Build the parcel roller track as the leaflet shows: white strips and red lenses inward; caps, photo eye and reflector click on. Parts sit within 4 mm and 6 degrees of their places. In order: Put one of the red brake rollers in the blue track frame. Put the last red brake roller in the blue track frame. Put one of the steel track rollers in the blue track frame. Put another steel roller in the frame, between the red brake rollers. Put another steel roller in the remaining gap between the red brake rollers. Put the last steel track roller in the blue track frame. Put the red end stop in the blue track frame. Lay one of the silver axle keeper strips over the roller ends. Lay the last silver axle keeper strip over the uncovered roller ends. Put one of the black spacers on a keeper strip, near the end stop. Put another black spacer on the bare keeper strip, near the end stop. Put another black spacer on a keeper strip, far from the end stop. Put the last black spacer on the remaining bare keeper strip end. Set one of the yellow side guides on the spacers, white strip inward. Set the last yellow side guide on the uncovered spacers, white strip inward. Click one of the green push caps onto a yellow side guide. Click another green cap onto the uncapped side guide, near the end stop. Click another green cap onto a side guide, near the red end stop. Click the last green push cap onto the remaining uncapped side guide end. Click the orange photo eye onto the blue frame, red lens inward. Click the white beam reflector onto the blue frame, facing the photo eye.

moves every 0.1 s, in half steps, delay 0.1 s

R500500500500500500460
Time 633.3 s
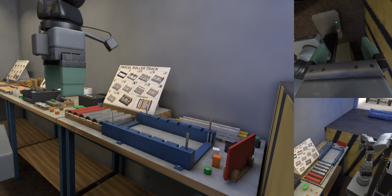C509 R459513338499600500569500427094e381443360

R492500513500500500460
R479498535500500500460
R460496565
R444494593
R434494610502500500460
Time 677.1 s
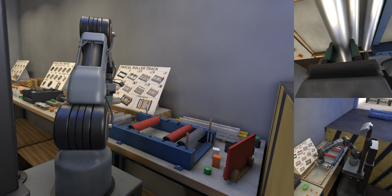C509 R450546476500600500580500440037e459472398

R601454428
R610476421
R613490419
R613496419
R613498419
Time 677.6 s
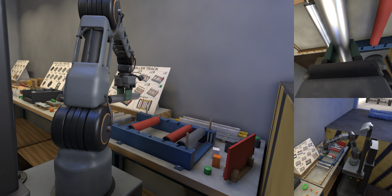C509 R475538458500600500580500440037e468461378

R613500417
R613502417
R615508419
R610518421
R601538428
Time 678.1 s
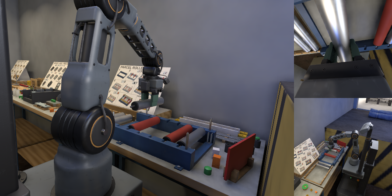C509 R509539434499600500580501440037e471458365

R586558438
R558568460
R531568478
R514552490
R505532497
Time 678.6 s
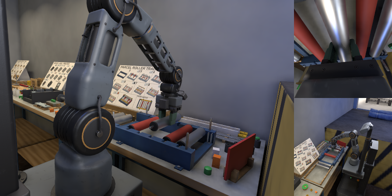C509 R525555422499600500580500440037e477460367

R500514498
hold
hold
hold
R500504500
R500510502
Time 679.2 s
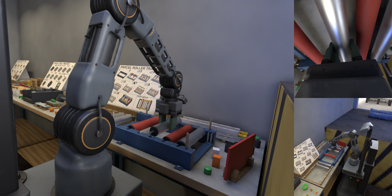C509 R525558421500600500580500440037e479460369

R500512502
R500510500
R500510500
R500512500
R500512500
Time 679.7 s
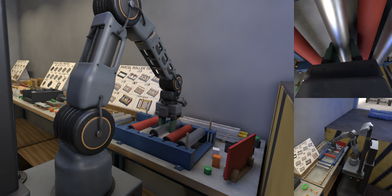C509 R525561421500600500580500440037e480461370

R500510500
R500506500
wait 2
R500502500500500500510
R500502500500500500507
hold
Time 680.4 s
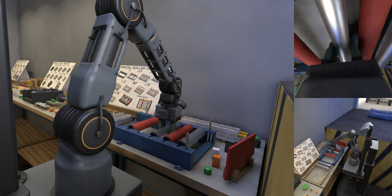C509 R525564422500600500580500440037e481461372

hold
hold
hold
hold
hold
R500476500
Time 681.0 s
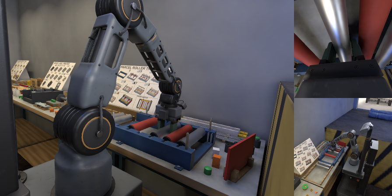C509 R525564422500600500580500440044e482461372

R496450501
R475438517
R450442535
R423462556
R403484569
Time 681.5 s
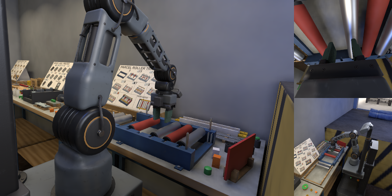C509 R517551427500600500580500440044e476459367

R394498576
R390506577
R390510575
R392512575
R398514574
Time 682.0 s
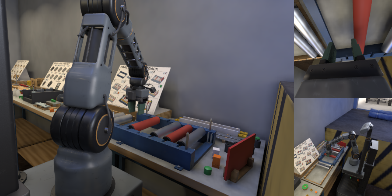C509 R488551448501600499580499440044e471460374

R405516569
R421520555
R439524542
R468524524
R489522508
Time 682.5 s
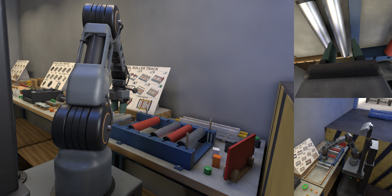C509 R467556463501600499580499440044e466465388

R498514502
hold
hold
hold
R500514500
R500530502
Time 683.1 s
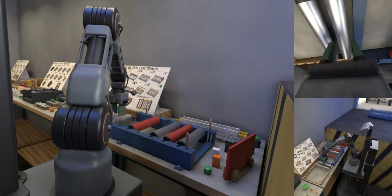C509 R467558463500600500580500440044e466467390

R502540502
R502540500
R500532498
R500524498500500500460
R500514500500500500460
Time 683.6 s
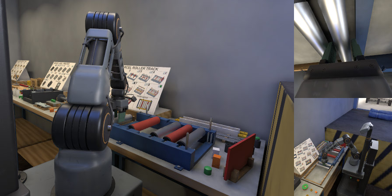C509 R467568463500600499580500440044e466469394

R500508500500500500460
hold
R500500500500500500462
hold
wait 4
R500480500
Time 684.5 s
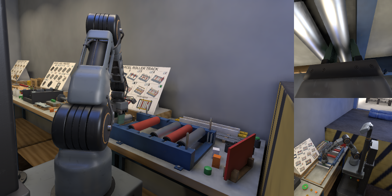C509 R467570463500600499580500440037e466470395

R500456500
R502434498
R509420493
R525406481
R545400468
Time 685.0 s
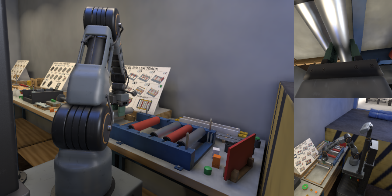C509 R467557463500600499580500440037e466466389

R570418451
R587444440
R599468431
R603488428
R603508428
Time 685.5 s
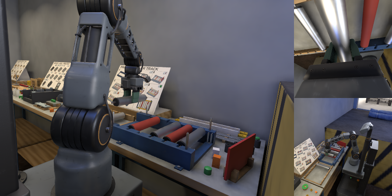C509 R487538449500600500580500440037e469460371

R599524431
R585544440
R570562451
R545566470
R522562485
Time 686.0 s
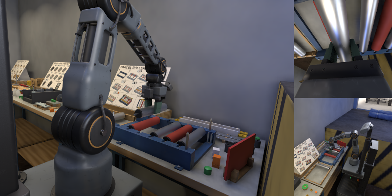C509 R511547432499600500580500440037e473459367

R507546493
R503526496
R500510498
R500502500
hold
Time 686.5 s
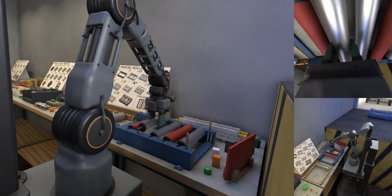C509 R514558430500600500580500440037e477460371

hold
R500504500
R500510502
R500512502
R500510500
